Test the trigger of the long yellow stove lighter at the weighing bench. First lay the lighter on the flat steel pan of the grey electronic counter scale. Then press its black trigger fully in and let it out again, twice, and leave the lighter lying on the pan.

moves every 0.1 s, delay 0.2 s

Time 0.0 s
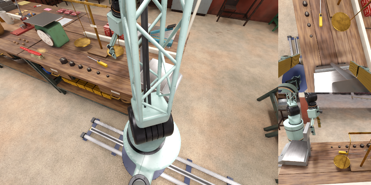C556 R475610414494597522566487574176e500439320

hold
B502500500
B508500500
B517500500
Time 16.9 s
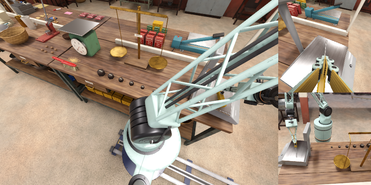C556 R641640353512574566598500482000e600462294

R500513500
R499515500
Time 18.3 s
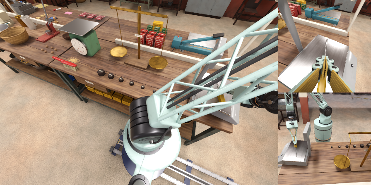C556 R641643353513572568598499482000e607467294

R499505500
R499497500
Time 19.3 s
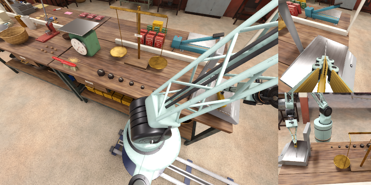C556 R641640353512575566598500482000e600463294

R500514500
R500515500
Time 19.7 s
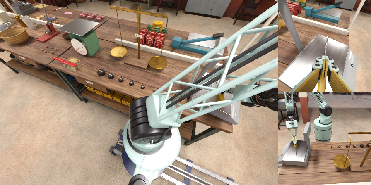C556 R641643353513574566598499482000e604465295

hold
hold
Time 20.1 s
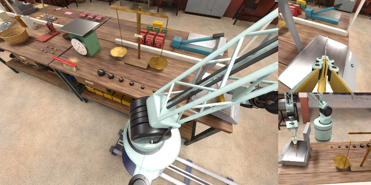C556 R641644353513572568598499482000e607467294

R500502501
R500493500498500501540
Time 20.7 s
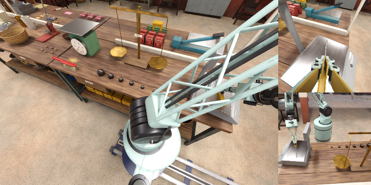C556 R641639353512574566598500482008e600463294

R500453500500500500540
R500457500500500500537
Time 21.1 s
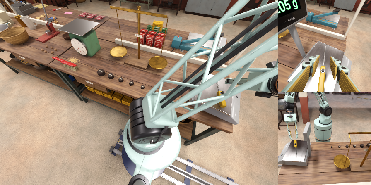C556 R641623353512575565598500482042e582452292

R501492500
R500498500
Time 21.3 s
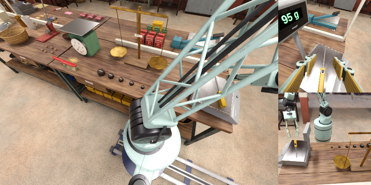C556 R641615353513575565598500482075e575448292

hold
hold
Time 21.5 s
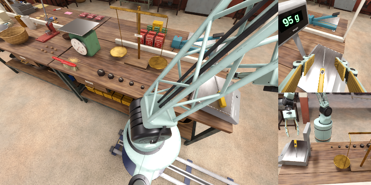C556 R641613353512575565598500482080e572447291

hold
hold
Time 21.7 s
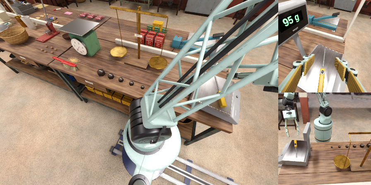C556 R641614353512575565598500482080e573447291

hold
hold
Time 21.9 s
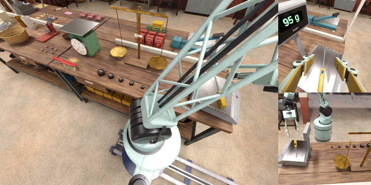C556 R641614353512574566598500482080e573448291

hold
hold
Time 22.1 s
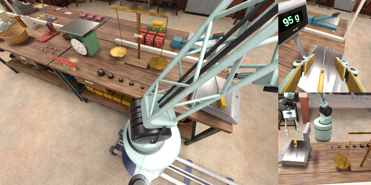C556 R641614353512574566598500482080e573448291

hold
hold
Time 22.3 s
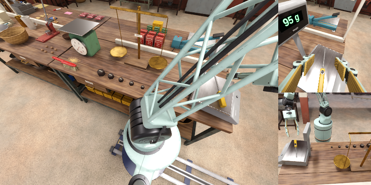C556 R641614353512574566598500482080e573448291

hold
hold
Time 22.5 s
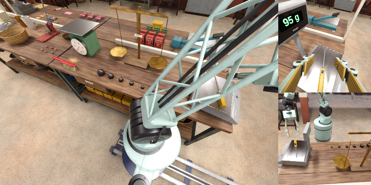C556 R641614353512574566598500482080e573448291

done
